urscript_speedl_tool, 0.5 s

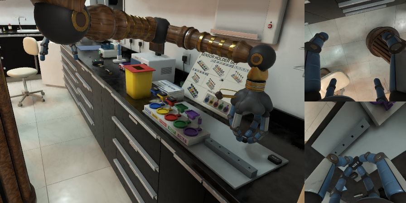R 348 412 688, 1 100 0, 85 0 53, 24, tips 0 -22 178, 29 0 178, 0 22 179, -27 0 178. L -485 242 1183, 0 100 0, 90 0 -45, 195, tips 0 110 179, 110 0 179, 0 -110 179, -110 0 179. Base. Camera 506, 1 39 92, 100 -4 0

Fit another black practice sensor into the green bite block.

speedl(in_tool([0.124, -0.049, -0.077, 0.02, -0.02, -1.59]), a=5) # right
rq_move(243) # right
set_thumb([0.000, 0.004, -0.002]) # right
set_index([-0.004, 0.000, -0.002]) # right
set_middle([-0.002, -0.005, -0.003]) # right
set_ring([0.004, 0.000, -0.004]) # right
speedl(in_tool([0.000, -0.002, 0.000, 0.00, 0.00, 0.00]), a=5) # left
rq_move(0) # left
set_thumb([0.000, 0.000, 0.000]) # left
set_index([0.000, 0.000, 0.000]) # left
set_middle([0.000, 0.000, 0.000]) # left
set_ring([0.000, 0.000, 0.000]) # left
set_base([0.000, 0.000, 0.000])
